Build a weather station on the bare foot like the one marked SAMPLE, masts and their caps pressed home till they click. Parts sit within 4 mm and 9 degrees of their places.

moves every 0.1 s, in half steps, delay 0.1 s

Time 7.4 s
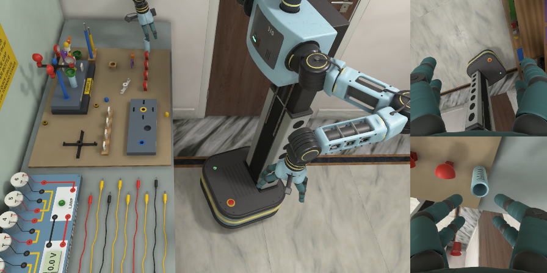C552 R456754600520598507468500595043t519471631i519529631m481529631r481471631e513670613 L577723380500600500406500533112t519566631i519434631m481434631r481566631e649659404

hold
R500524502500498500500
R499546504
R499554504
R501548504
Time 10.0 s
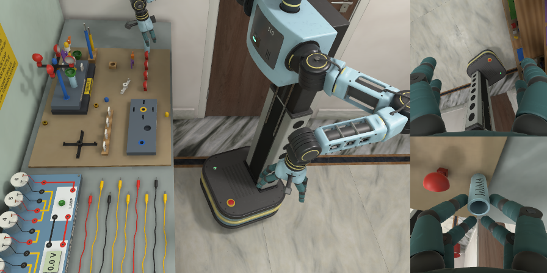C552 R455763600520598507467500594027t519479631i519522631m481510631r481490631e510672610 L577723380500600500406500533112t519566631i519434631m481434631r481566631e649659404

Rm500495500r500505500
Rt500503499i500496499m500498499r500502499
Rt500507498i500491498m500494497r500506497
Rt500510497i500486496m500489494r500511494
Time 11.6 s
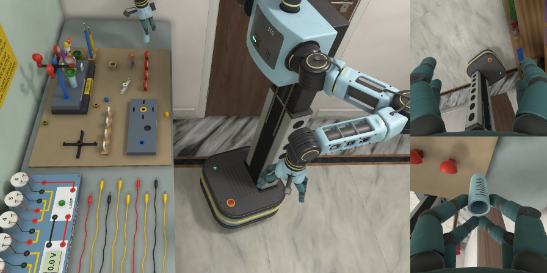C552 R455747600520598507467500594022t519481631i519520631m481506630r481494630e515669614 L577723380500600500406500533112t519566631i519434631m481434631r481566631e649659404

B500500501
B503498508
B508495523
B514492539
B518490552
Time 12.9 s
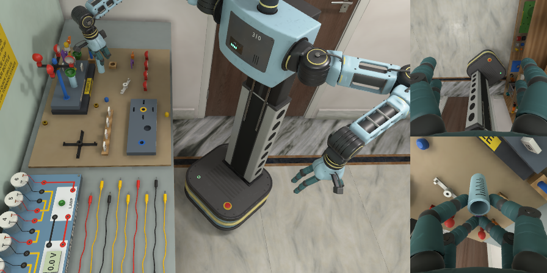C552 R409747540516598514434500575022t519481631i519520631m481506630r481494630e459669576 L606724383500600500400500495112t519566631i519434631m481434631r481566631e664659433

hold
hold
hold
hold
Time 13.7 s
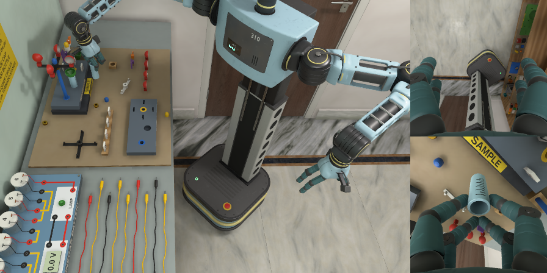C552 R406747533515598515431500572022t519481631i519520631m481506630r481494630e454669571 L609724384500600500400500491112t519566631i519434631m481434631r481566631e665659436

hold
hold
hold
R513484494500494500500
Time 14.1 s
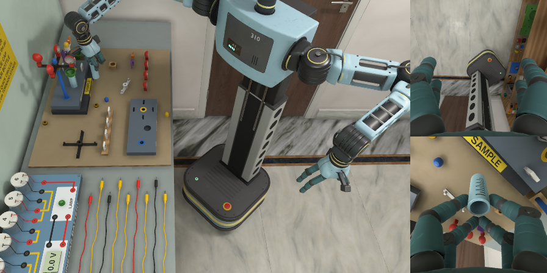C552 R406747533515598515431500572022t519481631i519520631m481506630r481494630e454669571 L610723384500600500400500491112t519566631i519434631m481434631r481566631e665659436

R530470486500486500500
R558468470500478500500
R585478456500472500500
R604492445500466500500
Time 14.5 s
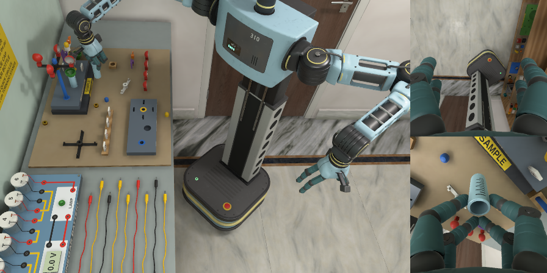C552 R410744531514598516426500567022t519481631i519520631m481506630r481494630e456668573 L609723384500600500400500491112t519566631i519434631m481434631r481566631e665659436

R611502438500464498500
R612506432500464498500
R609508426500464498500
R606510421500462498500
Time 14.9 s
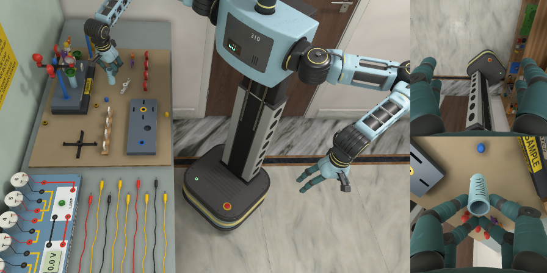C552 R427743521510598518414499552022t519481631i519520631m481506630r481494630e457669576 L610723384500600500400500491112t519566631i519434631m481434631r481566631e665659436

R601510415498462498500e472488445 Le500502500
R594510408498462498500
R587510401498464498500
R580510394500464498500
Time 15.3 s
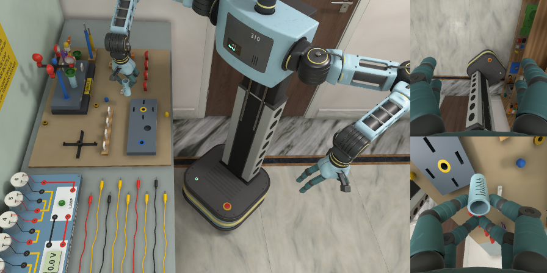C552 R444745507506598520405499532022t519481631i519520631m481506630r481494630e453668568 L610723384500600500400500491112t519566631i519434631m481434631r481566631e665659436

R574510391500462498500
R568510392500464498500
R563512399498466498500
R555520414498472498500e496502398
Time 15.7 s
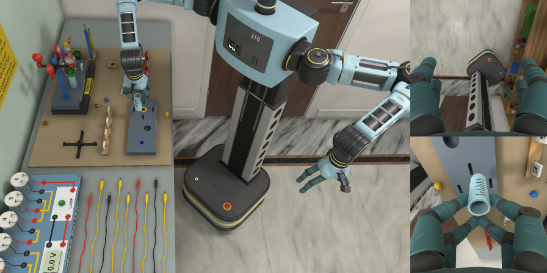C552 R456746489501598522401499511022t519481631i519520631m481506630r481494630e447667549 L609724384500600500400500491112t519566631i519434631m481434631r481566631e665659436

R543528432498476498500
R526534456498482498500
R513536478
R505526491498494500500
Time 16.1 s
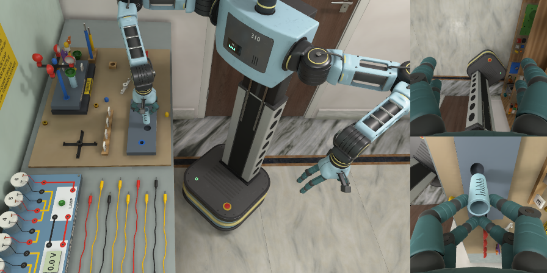C552 R463751476499598522400500496022t519481631i519520631m481506630r481494630e447668533 L610724384500600500400500491112t519566631i519434631m481434631r481566631e665659437

R502514500
hold
hold
hold
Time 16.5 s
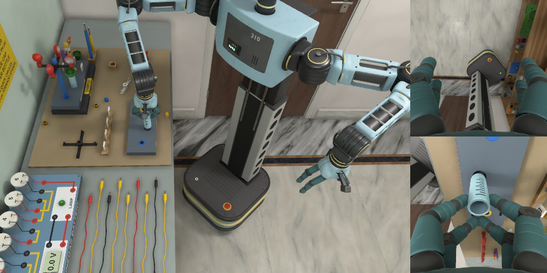C552 R464754475498598521400500493022t519481631i519520631m481506630r481494630e447669531 L610724384500600500400500491112t519566631i519434631m481434631r481566631e665659437

hold
hold
R499500504
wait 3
R498510502
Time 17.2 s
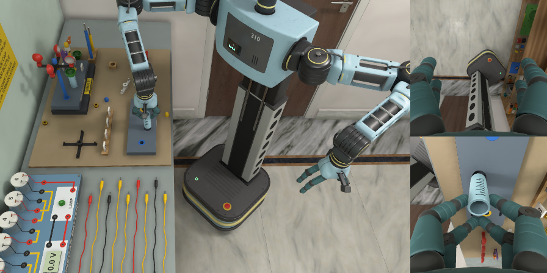C552 R464754475498598521400500493022t519481631i519520631m481506630r481494630e447669531 L610724384500600500400500491112t519566631i519434631m481434631r481566631e665659436

R499518504
R499520504
R499516504
R500512502
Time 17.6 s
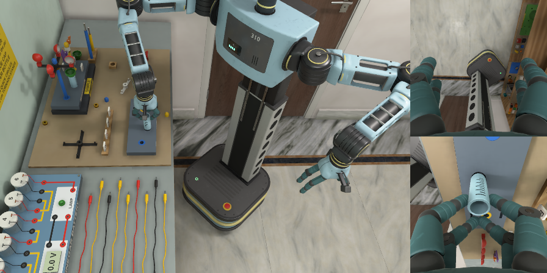C552 R463757475498598521400500493022t519481631i519520631m481506630r481494630e447670531 L610724384500600500400500491112t519566631i519434631m481434631r481566631e665659436

R500508502
hold
hold
hold
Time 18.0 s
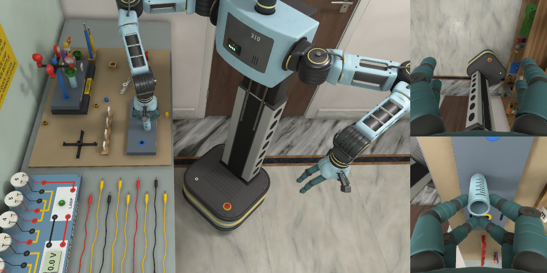C552 R463758475498598521400500493022t519481631i519520631m481506630r481494630e448671531 L610724384500600500400500491112t519566631i519434631m481434631r481566631e665659436

R500508502
R500516502
R500520502
R500518502
R501512504498500502500
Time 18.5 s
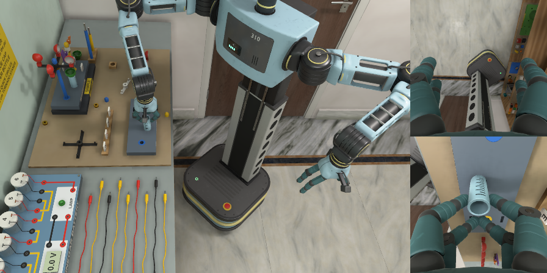C552 R463760475498598521400500493022t519481631i519520631m481506630r481494630e448672530 L610724384500600500400500491112t519566631i519434631m481434631r481566631e665659436

hold
hold
R500500502500500500500
hold
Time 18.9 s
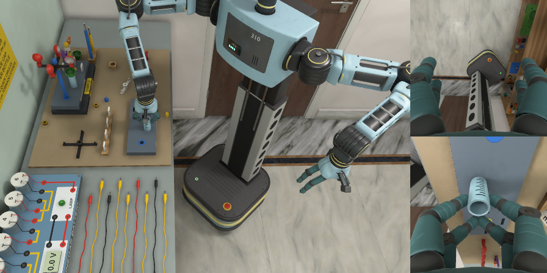C552 R464762475497598520400499493022t519481631i519520631m481506630r481494630e448673530 L610724384500600500400500491112t519566631i519434631m481434631r481566631e665659436

hold
Rt500504499i500493498m500494498r500506498
Rt500501500i500501500m500499500r500499500
Rt500498500i500502500m500502500r500498500
Rt500496500i500504500m500504500r500496500
Rt500489500i500510500m500516500r500485500
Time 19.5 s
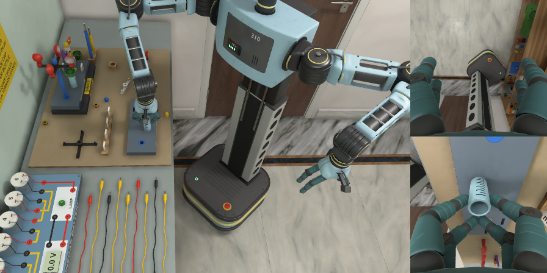C552 R464761475498598521400499493025t519480631i519522631m481507631r481492631e448673530 L610724384500600500400500491112t519566631i519434631m481434631r481566631e665659436

Rt500487500i500512500m500521500r500480500
Rt500494500i500506500r500483500
Ri500501500r500489500
Rt500502500m500505500
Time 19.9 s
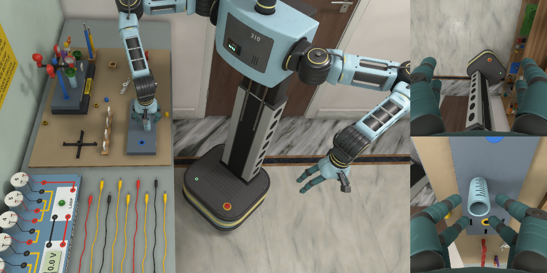C552 R463762475498598521400499493047t519469631i519531631m481525631r481476631e448673530 L610724384500600500400500491112t519566631i519434631m481434631r481566631e665659436

hold
Ri500499500
hold
R498492502
R499478504
R499462504
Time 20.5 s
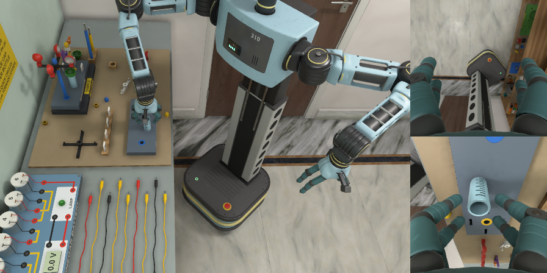C552 R463761475498598521400499493043t519470631i519530631m481529631r481471631e448673530 L610724384500600500400500491112t519566631i519434631m481434631r481566631e665659436

R499450504
R481450511
R453460523
R424478537
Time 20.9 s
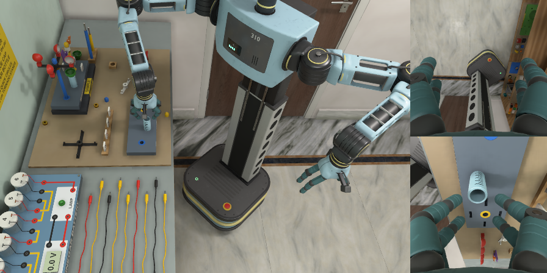C552 R463754476497598520400499493043t519470631i519530631m481529631r481471631e447669532 L610724384500600500400500491112t519566631i519434631m481434631r481566631e665659436

R402496548
R390510553
R386518554e499504540
R390520553500500500500e500502532
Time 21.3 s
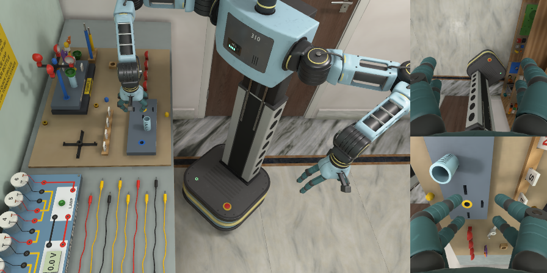C552 R448752482498598520400499493043t519470631i519530631m481529631r481471631e447669541 L610724384500600500400500491112t519566631i519434631m481434631r481566631e665659436

R396520549500500500500
R407522543
R422524537
R443528528
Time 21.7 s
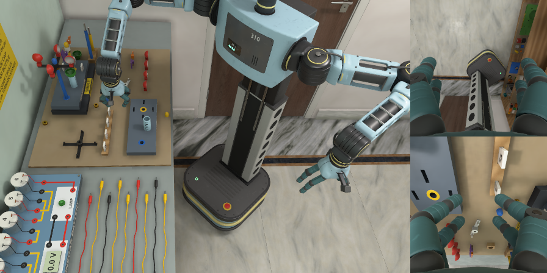C552 R430756490499598521400500493043t519470631i519530631m481529631r481471631e447669546 L610724384500600500400500491112t519566631i519434631m481434631r481566631e665659437

R462530519
R480526513
hold
hold
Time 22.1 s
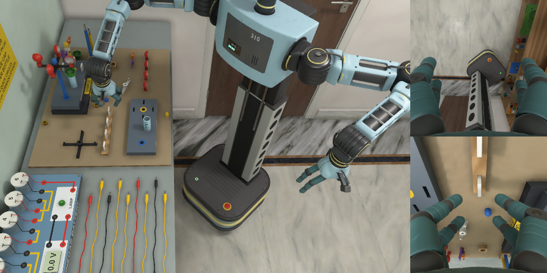C552 R422761494499598521400500493043t519470631i519530631m481529631r481471631e447672546 L610723384500600500400500491112t519566631i519434631m481434631r481566631e665659437

R500502502500500500500
hold
hold
R502516502t500506500i500494500m500494500r500506500
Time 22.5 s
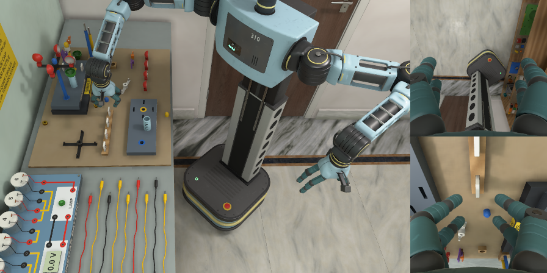C552 R422762494499598521400500493043t519470631i519530631m481529631r481471631e447672546 L610724384500600500400500491112t519566631i519434631m481434631r481566631e665659437

R504532501t500502500i500497500m500498500r500502500
R504540501500502500500t500505499i500492498m500492499r500508499
R502536502t500505500i500495500m500495500r500505500
R500524502i500495500
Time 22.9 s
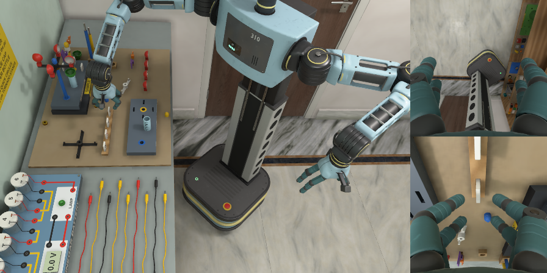C552 R422766494499598521400500494036t519474631i519526631m481526631r481474631e447674544 L610724384500600500400500491112t519566631i519434631m481434631r481566631e665659437

Rt500504501i500496501m500496501r500504501
Rt500501500i500498500m500497500r500503500
Rt500505498i500492498m500492498r500508498
Rt500503499i500497499m500497499r500503499
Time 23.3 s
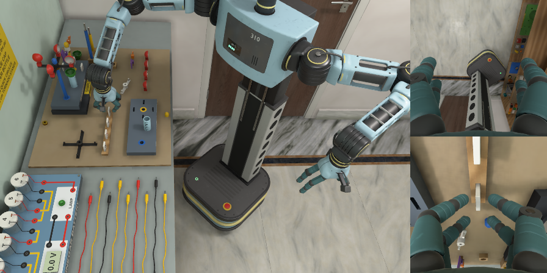C552 R422769494499598521400500494025t519479631i519520631m481520631r481480631e447675543 L610724384500600500400500491112t519566631i519434631m481434631r481566631e665659437

Rt500505499i500493498m500494498r500506498
Rt500503501i500497501m500498501r500502501
Rm500498501r500502501
Rt500503501i500498501m500498501r500502501
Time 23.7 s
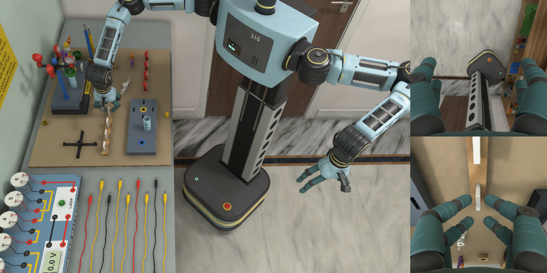C552 R422769494499598521400500494014t519484630i519514630m481515630r481485630e447675543 L610724384500600500400500491112t519566631i519434631m481434631r481566631e665659437

Rt500504501i500496501m500497501r500503501
Rt500505500i500496500m500496500r500504500
Rt500505500i500495500m500496500r500504500
Rt500506500i500495500m500495500r500505500
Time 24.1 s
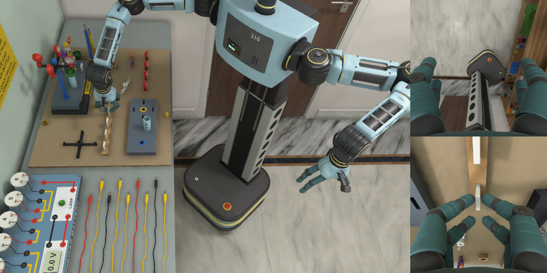C552 R422769494499598521400500494007t519488631i519511631m481512631r481488631e447675543 L610724384500600500400500491112t519566631i519434631m481434631r481566631e665659437

Rt500501500i500499500m500496500r500504500
Ri500500499m500496500r500505500
Rt500503499i500497499m500499500r500501500
Rt500509496i500488495m500492496r500508496
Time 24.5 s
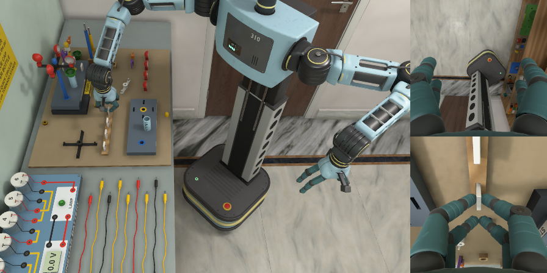C552 R422769494499598521400500494004t519490632i519511632m481508631r481493631e447675543 L610724384500600500400500491112t519566631i519434631m481434631r481566631e665659437

Rt500514494i500480491m500484491r500516491
Rt500516492i500476487m500480488r500520488
hold
R502490502
R502478502
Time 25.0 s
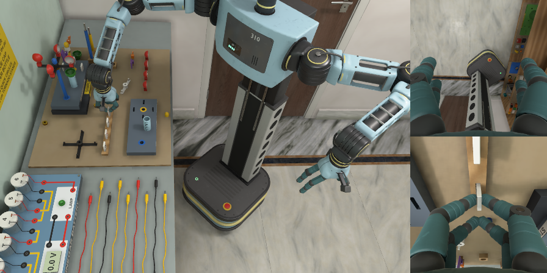C552 R422769494499598521400500494000t519493631i519509631m481505630r481495630e447675543 L610724384500600500400500491112t519566631i519434631m481434631r481566631e665659437

R509462505
R520452511
R541448521
R567454535
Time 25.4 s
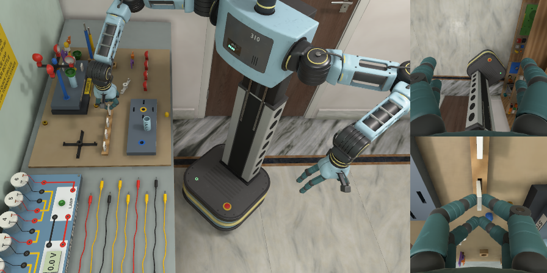C552 R423764495499598521400500494000t519493631i519509631m481505630r481495630e447673546 L610724384500600500400500491112t519566631i519434631m481434631r481566631e665659437

R589464546
R602472553e516486572
R606480554e517492566
R604486550e518496558
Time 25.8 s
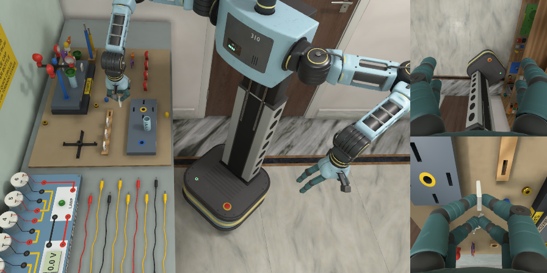C552 R436757501498598520400499494000t519493631i519509631m481505630r481495630e449670557 L610723384500600500400500491112t519566631i519434631m481434631r481566631e665659437

R591496544
R578506538
R556518529
R535528517
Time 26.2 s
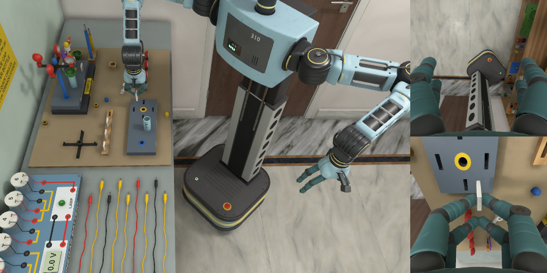C552 R451756508498598521400499494000t519493631i519509631m481505630r481495630e452670566 L610724384500600500400500491112t519566631i519434631m481434631r481566631e665660436

R516528510
hold
hold
hold
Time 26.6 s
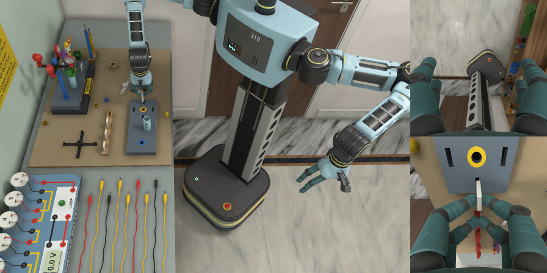C552 R456760511499598521400500494000t519493631i519509631m481505630r481495630e452671567 L610724384500600500400500491112t519566631i519434631m481434631r481566631e665660436

hold
R505506503500498502500
R508514503499498506500
R508516503
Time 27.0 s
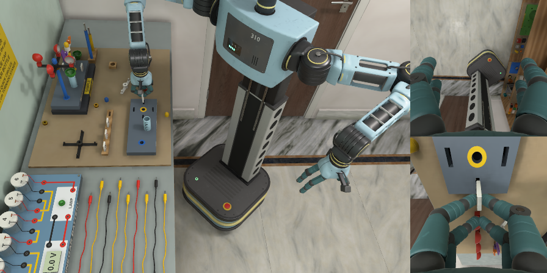C552 R456761511498598521400500494000t519493631i519509631m481505630r481495630e452671567 L610724384500600500400500491112t519566631i519434631m481434631r481566631e665659436

R504514501e501514496
R500510502500500502500e500510498
R500508502
hold
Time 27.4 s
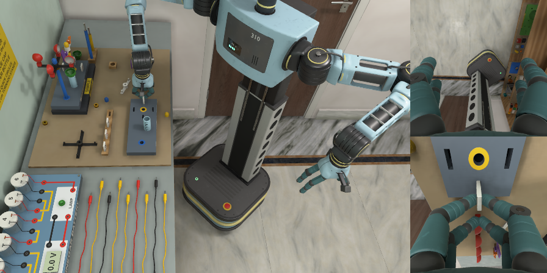C552 R456763511496598521400497493000t519493631i519509631m481505630r481495630e452673566 L610724384500600500400500491112t519566631i519434631m481434631r481566631e665659436

hold
hold
R500492500
R500482500
R500480500
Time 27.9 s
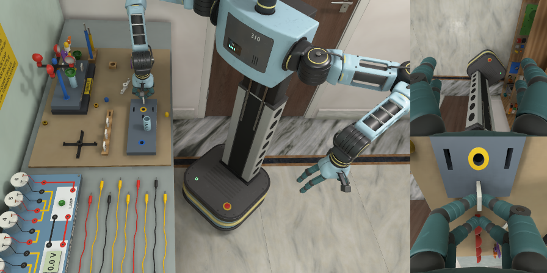C552 R456763511496598521400497493000t519493631i519509631m481505630r481495630e452673566 L610724384500600500400500491112t519566631i519434631m481434631r481566631e665659436

hold
hold
hold
hold
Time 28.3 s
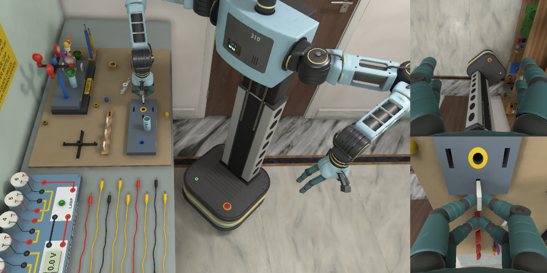C552 R456761510496598521400497493000t519493631i519509631m481505630r481495630e452672567 L610724384500600500400500491112t519566631i519434631m481434631r481566631e665659436

R501506504
R501512506
R501514506
R501512504
R500510502
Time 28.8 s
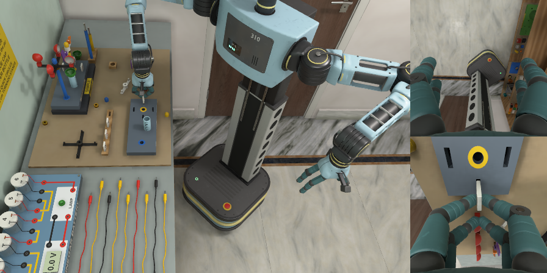C552 R456762511496598521400497493000t519493631i519509631m481505630r481495630e452673566 L610724384500600500400500491112t519566631i519434631m481434631r481566631e665659436

R500508502
hold
hold
hold
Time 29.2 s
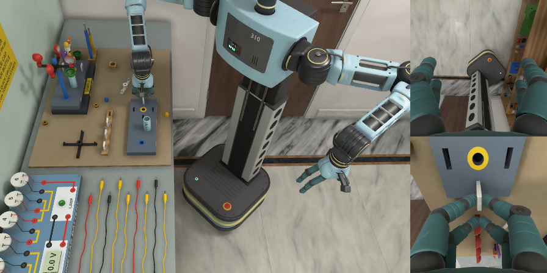C552 R456764511496598521400497493000t519493631i519509631m481505630r481495630e452673566 L610724384500600500400500491112t519566631i519434631m481434631r481566631e665659436

R500508502
R500516502
R502520502
R502518502
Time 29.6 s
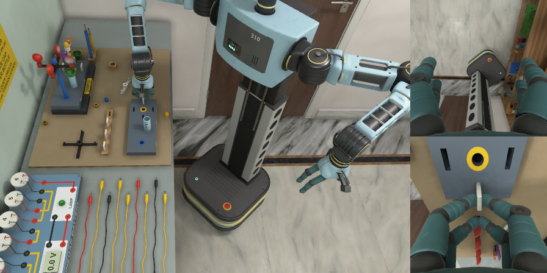C552 R456766511496598521400497493000t519493631i519509631m481505630r481495630e452674565 L610724384500600500400500491112t519566631i519434631m481434631r481566631e665659436

hold
hold
R500502502
hold
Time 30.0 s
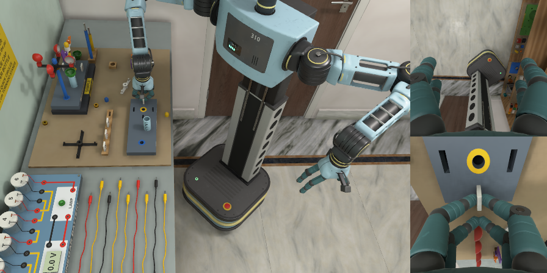C552 R456767511496598521400497493000t519493631i519509631m481505630r481495630e452674564 L610724384500600500400500491112t519566631i519434631m481434631r481566631e665659436

R500502502
hold
Rt500507497i500487494m500490495r500510495
Rt501500500i500500501m500501500r500501500
Rt500498500i500502500m500502500r500498500
Rt500496500i500504500m500504500r500496500
Rt500490500i500510499m500509500r500490500
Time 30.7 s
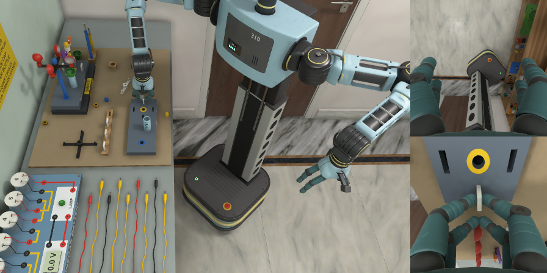C552 R456767511496598521400497493003t519491631i519511632m481508630r481494630e452674565 L610724384500600500400500491112t519566631i519434631m481434631r481566631e665659436

Rt500489500m500510501r500490501
Rt500493500i500506500r500491501
Rt500498500i500502500
hold
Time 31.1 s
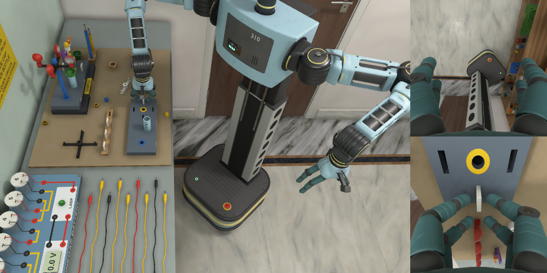C552 R456768511496598521400497493022t519481631i519519631m481516631r481484631e452674564 L610724384500600500400500491112t519566631i519434631m481434631r481566631e665659436

Rm500502500
hold
hold
R500490502
R500474502
